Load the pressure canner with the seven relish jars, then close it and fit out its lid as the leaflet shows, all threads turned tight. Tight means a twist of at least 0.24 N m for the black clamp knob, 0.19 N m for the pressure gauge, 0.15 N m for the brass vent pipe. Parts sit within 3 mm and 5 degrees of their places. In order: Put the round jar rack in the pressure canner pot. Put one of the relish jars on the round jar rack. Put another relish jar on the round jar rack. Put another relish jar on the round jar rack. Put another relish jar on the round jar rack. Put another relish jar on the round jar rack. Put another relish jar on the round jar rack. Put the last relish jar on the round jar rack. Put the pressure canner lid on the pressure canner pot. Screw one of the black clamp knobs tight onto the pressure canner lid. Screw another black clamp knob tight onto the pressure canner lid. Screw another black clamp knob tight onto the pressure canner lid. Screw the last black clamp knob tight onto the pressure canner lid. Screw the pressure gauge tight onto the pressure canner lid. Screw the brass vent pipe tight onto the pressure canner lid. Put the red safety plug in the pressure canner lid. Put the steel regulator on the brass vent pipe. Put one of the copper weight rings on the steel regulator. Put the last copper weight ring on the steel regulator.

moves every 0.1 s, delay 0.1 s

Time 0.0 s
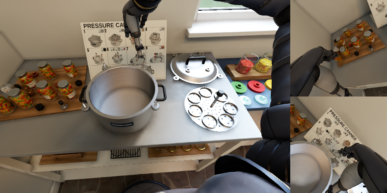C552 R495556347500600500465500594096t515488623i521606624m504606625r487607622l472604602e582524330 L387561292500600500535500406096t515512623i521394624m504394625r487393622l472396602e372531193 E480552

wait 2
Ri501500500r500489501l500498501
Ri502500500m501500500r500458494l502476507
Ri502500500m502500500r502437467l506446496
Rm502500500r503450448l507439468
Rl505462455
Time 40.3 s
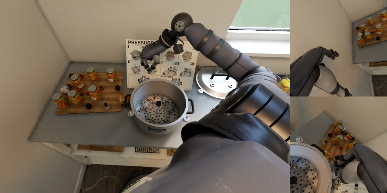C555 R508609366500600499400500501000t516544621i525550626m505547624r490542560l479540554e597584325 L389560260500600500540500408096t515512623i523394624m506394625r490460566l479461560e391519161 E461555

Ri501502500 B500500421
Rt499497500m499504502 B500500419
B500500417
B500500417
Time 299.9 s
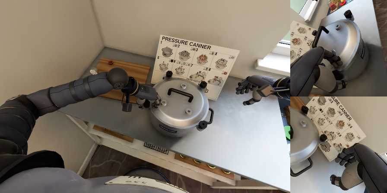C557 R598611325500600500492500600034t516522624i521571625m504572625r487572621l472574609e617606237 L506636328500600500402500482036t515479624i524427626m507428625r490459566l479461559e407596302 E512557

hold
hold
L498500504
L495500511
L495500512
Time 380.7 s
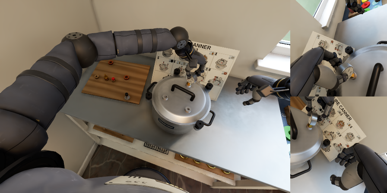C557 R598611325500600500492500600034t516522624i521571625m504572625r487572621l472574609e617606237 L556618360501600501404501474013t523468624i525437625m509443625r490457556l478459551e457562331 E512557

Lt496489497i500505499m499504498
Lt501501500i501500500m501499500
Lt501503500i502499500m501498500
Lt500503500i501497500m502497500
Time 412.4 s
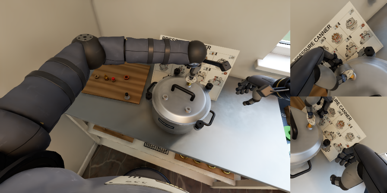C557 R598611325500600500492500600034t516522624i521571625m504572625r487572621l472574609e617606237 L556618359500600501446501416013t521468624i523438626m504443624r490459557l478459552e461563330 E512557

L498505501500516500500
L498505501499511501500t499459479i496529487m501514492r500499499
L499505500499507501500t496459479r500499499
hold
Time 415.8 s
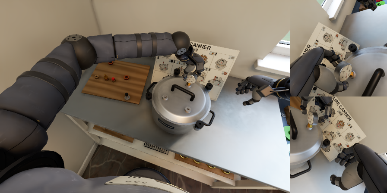C557 R598611325500600500492500600034t516522624i521571625m504572625r487572621l472574609e617606236 L555619360500600500411500455046t516484625i524422626m506423625r490460564l479461559e456563330 E512557

L479479511500496500500
L463485520500492500500
L451496528500490500500
L444507531500489500500
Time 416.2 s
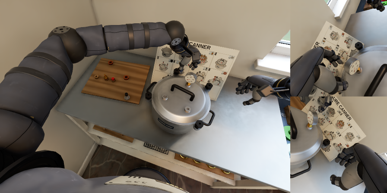C557 R598611325500600500492500600034t516522624i521571625m504572625r487572621l472574609e617606237 L547611365500600500413500450046t515484625i524423625m506423625r490460566l479461559e448558332 E512557

L442512532500488500500e459503495
L443512531500488500500e461502493
L443514530500488500500e465504492
L443516528500488500500e466505490
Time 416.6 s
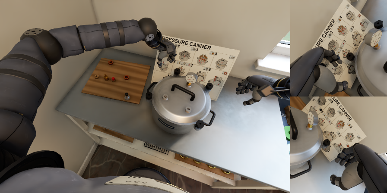C557 R598611325500600500492500600034t516522624i521571625m504572625r487572621l472574609e617606237 L523615378500600500423500436046t515484625i524423625m506423625r490460566l479461559e432559329 E512557

L442518526500489500500e467506488
L441520524500489500500e470505488
L441523521500489501500
L441524518500489500500
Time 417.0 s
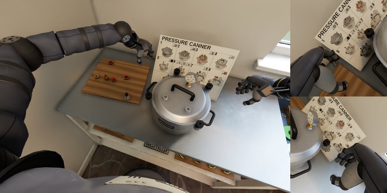C557 R598611325500600500492500600034t516522624i521571625m504572625r487572621l472574609e617606237 L499622389500600500435500424046t515484625i524423625m506423625r490460566l479461559e418562325 E512557

L442526516500489500500
L442528514500489500500
L442530513500489500500
L442530512500489500500e485507489
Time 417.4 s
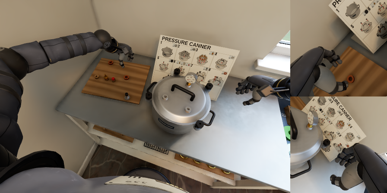C557 R598611325500600500492500600034t516522624i521571625m504572625r487572621l472574609e617606237 L474633396500600500448500415046t515484625i524423625m506423625r490460566l479461559e407566319 E512557

L443530512500489500500e488506490
L444529512501490501500e492509492
L449529510500491501500e496512493
L459526508500492500500e500511496
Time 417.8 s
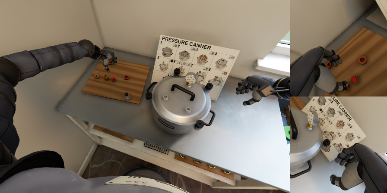C557 R598611325500600500492500600034t516522624i521571625m504572625r487572621l472574609e617606237 L446648401500600500464500407046t515484625i524423625m506423625r490460566l479461559e402571313 E512557

L475524505500495500500
L490519502
L499511500
hold
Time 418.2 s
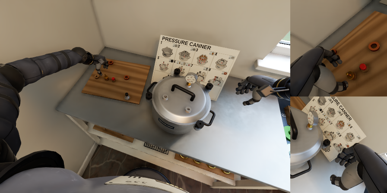C557 R598611325500600500492500600034t516522624i521571625m504572625r487572621l472574609e617606237 L437657403500600500469500405046t515484625i524423625m506423625r490460566l479461559e403574313 E512557

hold
hold
hold
L501509501t500498500i500502500m500502500
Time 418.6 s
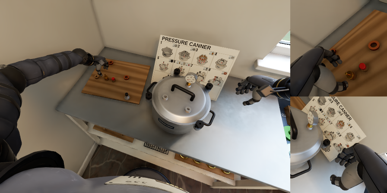C557 R598611325500600500492500600034t516522624i521571625m504572625r487572621l472574609e617606237 L437657403500600500469500405046t515484625i524423625m506423625r490460566l479461559e404575313 E512557

L502517501t500495499
L503523500t501481496i499509499m500509498r500499498l500500498
L501523500t500497500i500501500m500502500r500499500l500500501
L500522499t501484497i499509499m500509498r500500499l500500499
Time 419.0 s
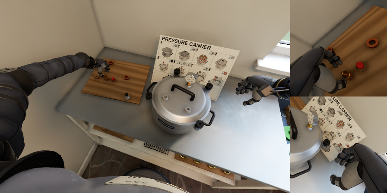C557 R598611325500600500492500600034t516522624i521571625m504572625r487572621l472574609e617606237 L438665403500600500469500405029t516473623i523428625m506428624r490459565l479461559e407578314 E512557

L500518500t499507502i500499501m500499501r500500501l500500501
L500510500t499506501
Lt499510501m500496501r500500501
Lt500504500
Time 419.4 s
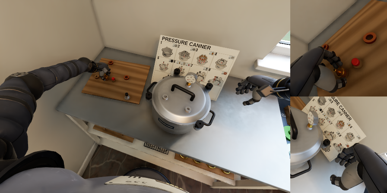C557 R598611325500600500492500600034t516522624i521571625m504572625r487572621l472574609e617606237 L438671403500600500469500405033t515477624i523428626m506429625r490459566l479461559e411583314 E512557

Lt500501500
hold
hold
L500499500
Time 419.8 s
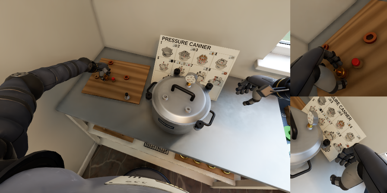C557 R598611325500600500492500600034t516522624i521571625m504572625r487572621l472574609e617606237 L438671403500600500469500405036t515479624i523428626m506428625r490460566l479461560e411583314 E512557

hold
hold
L500499500
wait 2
Lt500495500i500506499m500505500
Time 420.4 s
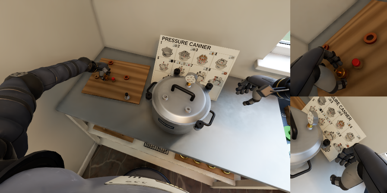C557 R598611325500600500492500600034t516522624i521571625m504572625r487572621l472574609e617606237 L438670403500600500469500405036t515479624i523428626m506428625r490460566l479461560e411583314 E512557

hold
Lt500495500i500506500m500505500
Lt500496500i500504500m500505500
Lt500496500i500504500m500505500
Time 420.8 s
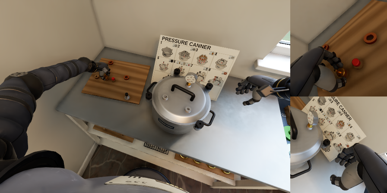C557 R598611325500600500492500600034t516522624i521571625m504572625r487572621l472574609e617606237 L438670403500600500469500405025t515474624i523434625m506433625r490460566l479461560e411583314 E512557

Lt500496500i500505500m500505500
Lt500501500i500502500m500501500
Lt501494499i500502499m500502499r500500499l500500499
Lt501486496i499504498m500505497r500500497l501500497
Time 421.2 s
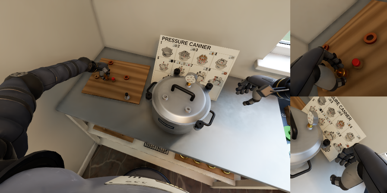C557 R598611325500600500492500600034t516522624i521571625m504572625r487572621l472574609e617606237 L438670403500600500469500405021t515473625i523437625m506437625r490460566l479461559e411583314 E512557

Lt502481495i499507498m500507497
L500495500t501483495r500500497l501499497
L501484499i499508498m500508497r500500497l501500497
L506475494500503500500i499509497l500500498
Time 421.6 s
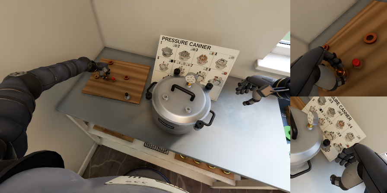C557 R598611325500600500492500600034t516522624i521571625m504572625r487572621l472574609e617606236 L438668403500600500469500405018t515470624i524437625m507437625r490460562l479461556e409581314 E512557

L516472485500509500500r500500497l500500498e478479496
L526471475500515500500l500500498
L535470466500520500500m499508497r500499497l500499498
L541470460500523500500
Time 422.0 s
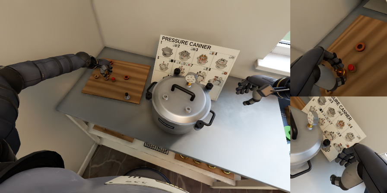C557 R598611325500600500492500600034t516522624i521571625m504572625r487572621l472574609e617606237 L448656394499600500451500413018t515471624i524437625m507437625r491459559l479460553e400573311 E512557

L544470458500525500500
L545469458499526499500t502484495r499499498l500499499
L545470457499526499500e495487500
L546470457499526500500
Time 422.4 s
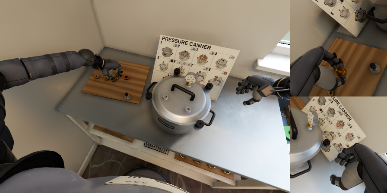C557 R598611325500600500492500600034t516522624i521571625m504572625r487572621l472574609e617606237 L467643376500600501423500436018t515471624i524437625m506437625r490458556l478459552e395567309 E512557

L545470458499526500500
L547471459499526500500
L550473461499527500500
L554476464499527499500e524496520
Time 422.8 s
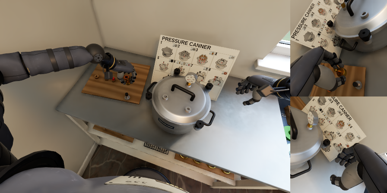C557 R598611325500600500492500600034t516522624i521571625m504572625r487572621l472574609e617606237 L483632361499600501407499464018t515471624i524437625m506437625r490458556l478459551e396565311 E512557

L557479468500527499500
L558482471500527500500
L558485475499526500500
L552488479499523500500
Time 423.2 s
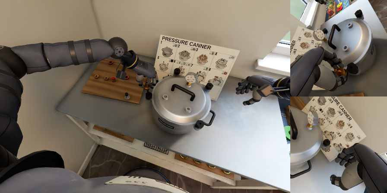C557 R598611325500600500492500600034t516522624i521571625m504572625r487572621l472574609e617606237 L510623346499600500400499508018t515470624i524437625m506437625r490458556l478459551e414565322 E512557

L544490483500519500500e541500516
L532494487500514500500e532499511
L521498491500509499500e522501506
L511501495500505499500
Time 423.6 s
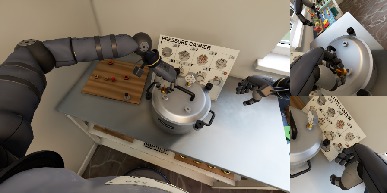C557 R598611325500600500492500600034t516522624i521571625m504572625r487572621l472574609e617606237 L524621341499600500404499529018t515470624i524437625m506437625r490458556l478459551e426565327 E512557

hold
hold
hold
hold
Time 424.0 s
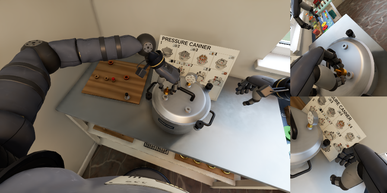C557 R598611325500600500492500600034t516522624i521571625m504572625r487572621l472574609e617606236 L526621340500600500405500531018t515470624i524437625m506437625r490458556l478459551e429566328 E512557

hold
hold
L500500500
L500501500
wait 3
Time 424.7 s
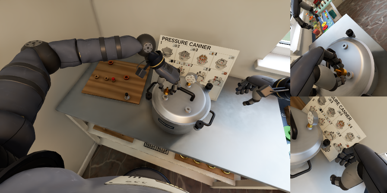C557 R598611325500600500492500600034t516522624i521571625m504572625r487572621l472574609e617606237 L526622340500600500405500531018t515470624i524437625m506437625r490458556l478459551e429566328 E512557

L499508499
L498516498499500500500
L498518498
L499513500
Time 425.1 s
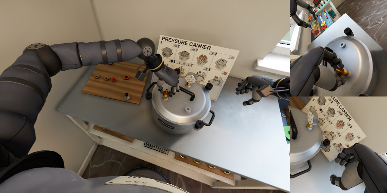C557 R598611325500600500492500600034t516522624i521571625m504572625r487572621l472574609e617606237 L526626340500600499405500531018t515470624i524437625m506437625r490458556l478459551e429568327 E512557

L500507500500503499500
L500502500500506500500
L499500500500512500500
L499500500500518500500
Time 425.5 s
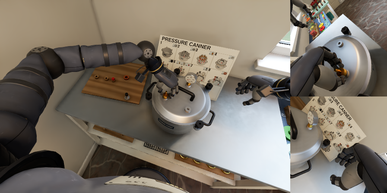C557 R598611325500600500492500600034t516522624i521571625m504572625r487572621l472574609e617606237 L526629340500600499407501537018t516470624i524437625m506437625r490458556l478459551e430570327 E512557

L500500500500527500500
L500501500500533500500e529499505
L499500500500530500500
L499500500500522500500
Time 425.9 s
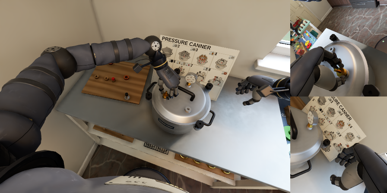C557 R598611325500600500492500600034t516522624i521571625m504572625r487572621l472574609e617606237 L526628340500600499432501574018t516470624i524437625m506437625r490458556l478459551e441571329 E512557

L499500500500512500500
hold
hold
hold
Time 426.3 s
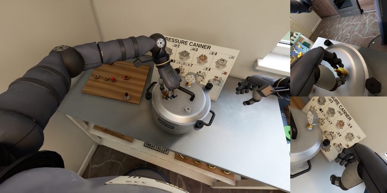C557 R598611325500600500492500600034t516522624i521571625m504572625r487572621l472574609e617606237 L526628340501600499441501581018t515470624i524437625m506437625r490458556l478459551e444571329 E512557

L506501492501494501500t501488497i498507498m500506498r500499500
L512501487501489501500t500496499i499503499m500502499
L516501496501486500500t500499500i500497501m500498501r500501500
L515501508500486499500t501496499i501494501m500494501r500501500
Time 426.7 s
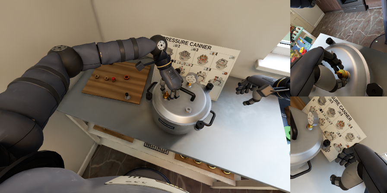C557 R598611325501600500492500600034t516522624i521571625m504572625r487572621l472574609e618606236 L529628338499600500433499574022t515478625i523441624m506440624r490458556l478459551e444571328 E512557

L503500515500486499500t500496499i501493501m500494501
R503500498 L486500515500486500500t500498499m500495500e479497499
R499499500 L474500499500486500500i500497500r500500502l500501502e463496496
R496499501 L475500479500486499500m500498500r500501504e459497494
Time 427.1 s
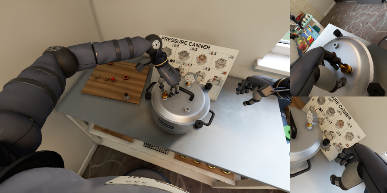C557 R598611325500600500492500600034t516522624i521571625m504572625r487572621l472574609e616606237 L526629344499600500419499559028t515475624i524430626m506433625r490459557l478459552e439571329 E511557

L492501472500487500500
L513501478499487500500l500500502
L523499495500486500500r500500502
L521500511500487500500r500500502l501501504
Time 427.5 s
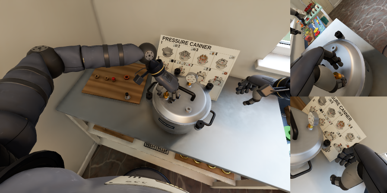C557 R598611325501600500492500600034t516522624i521571625m504572625r487572621l472574609e618606237 L528629335500600500408500539029t516476624i524432625m506431625r490460561l478460555e432570328 E512557

L513500522500491500500r500500502
L504500526t493495500r500500502
L491500523t489492500r500500502l500500501
L480501511t490489499e481498496
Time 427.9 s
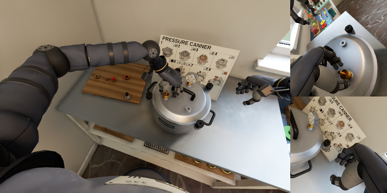C557 R598611325501600500492500600034t516522624i521571625m504572625r487572621l472574609e618606237 L529628344500600500405500532030t516477625i524432625m506432625r490460564l479461558e434570328 E512557

L477501490t498497499r500500501l500500501e474496495
L484499472t501500500r500500501e478497495
L500500469t502502500r500500501e496500499
L515501480i500504499m501504499e513501503
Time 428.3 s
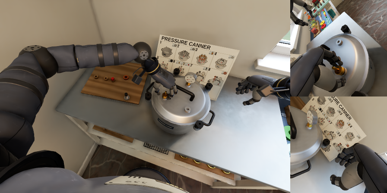C557 R598611325500600500492500600034t516522624i521571625m504572625r487572621l472574609e617606236 L523629338500600500405500531030t514474624i524430626m505427626r490460565l478461559e426569326 E511557

L521500499i500501500e521501505
L518500514r500500501e519501504
L511500522i500499500l500500501e513502502
L504500525e508501501
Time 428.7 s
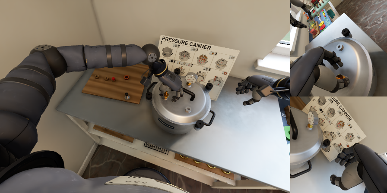C557 R598611325500600500492500600034t516522624i521571625m504572625r487572621l472574609e617606237 L530629339499600499405499532035t526481625i524432625m506431625r490460566l478461559e434570328 E512557

L491501522t489493499e496500499
L480500511t490489498
L477501491t497497499
L484499472t500500501
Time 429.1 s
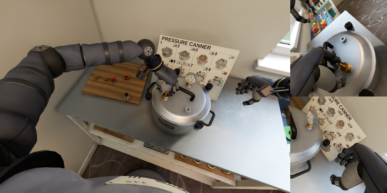C557 R598612325500600500492500600034t516522624i521571625m504572625r487572621l472574609e617606236 L524629342500600500405500532030t512473624i524425626m506431625r490460566l478461560e428570326 E512557

L500501469i500507499
L515501479t502501500
L521500499i500501500
L518501514
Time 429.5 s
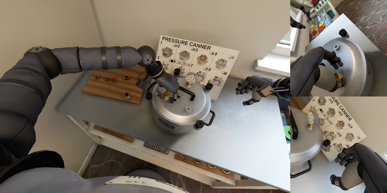C557 R598611325501600500492500600034t516522624i521571625m504572625r487572621l472574609e618606237 L529629336500600500405500532028t516475624i524432625m506431625r490460566l478461560e431570328 E512557

L511500522t499500500e515497504
L504500525t492496500
L491500524t489494500
L480501512500500499500t489489498
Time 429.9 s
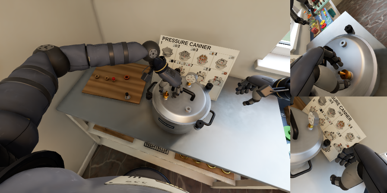C557 R598611325501600500492500600034t516522624i521571625m504572625r487572621l472574609e618606237 L530629343500600500405500532033t518480625i524432625m506431625r490460566l478461560e435570329 E512557

L477501490t497497499
L482499472t500499500
L487500475t502502500
L492501488i499505499
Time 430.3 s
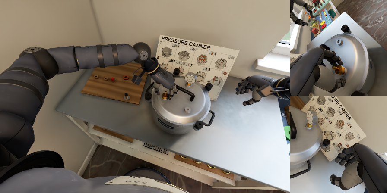C557 R598611325500600500492500600034t516522624i521571625m504572625r487572621l472574609e617606236 L522629338500600500405500531031t514474624i524430625m506425627r490460566l478461560e426570326 E512557

Lt501501500i500501500m500508498
Lm500508498
L501501501m500509498
L511501496m499510498
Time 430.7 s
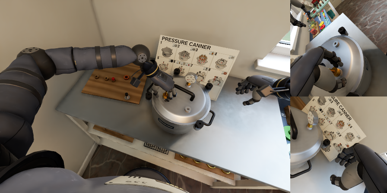C557 R598611325500600500492500600034t516522624i521571625m504572625r487572621l472574609e617606237 L522629337500600500405500532031t515475624i524432625m507427626r490460566l478461560e424570326 E512557

L521501493m499509498e519498506
L522500501
L517500513m500498500
L510500521m500496501
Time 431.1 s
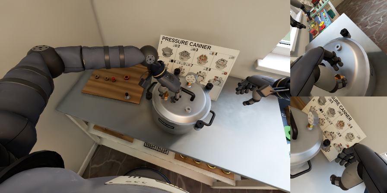C557 R598611325500600500492500600034t516522624i521571625m504572625r487572621l472574609e617606237 L529629336499600500405500532029t519478625i524432625m506436624r490460566l478461560e431570327 E512557

L504500525t492495500m500496501
R501501502 L491500523t489493500
L481500512t490490498
L477501490t498497499m500499500
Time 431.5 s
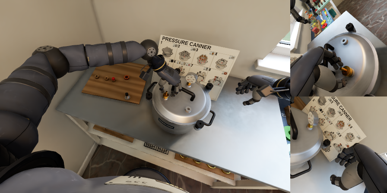C557 R598611325500600500492500600034t516522624i521571625m504572625r487572621l472574609e617606236 L526629344500600500405500531028t514475625i524431625m506432625r490460566l478461560e431570326 E512557

L484499471t501500500e478496495
L499501469
L515501480
L522500498m500503499
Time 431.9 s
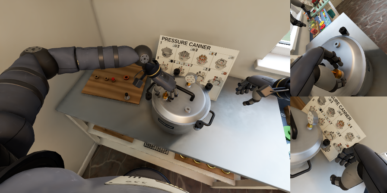C557 R598611325500600500492500600034t516522624i521571625m504572625r487572621l472574609e618606237 L525630336500600500405500531029t515475624i524431625m506430625r490460566l478461560e427570327 E512557

L518501514m500501500
L511500522
L504500525t492496499
L491500523t486494499
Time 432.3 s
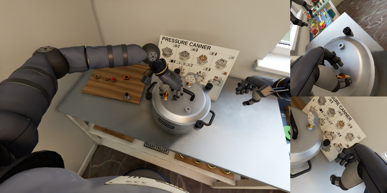C557 R598611325501600500492500600034t516522624i521571625m504572625r487572621l472574609e617606237 L530630340499600500405499531036t527483625i524431625m506431625r490460566l478461560e434571328 E512557

L480501513t488489498
L477501491t497496499e474497495
L484499472t501500500e478495496
L500500469e496497500
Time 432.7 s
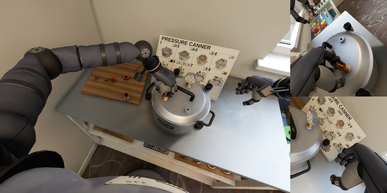C557 R598611325500600500492500600034t516522624i521571625m504572625r487572621l472574609e616606236 L523629339500600500405500531031t513474624i524428626m506428626r490460566l478461560e426570325 E512557

L515501480i499504499
L521500499t501501500i500501500
L518501514
L511500522
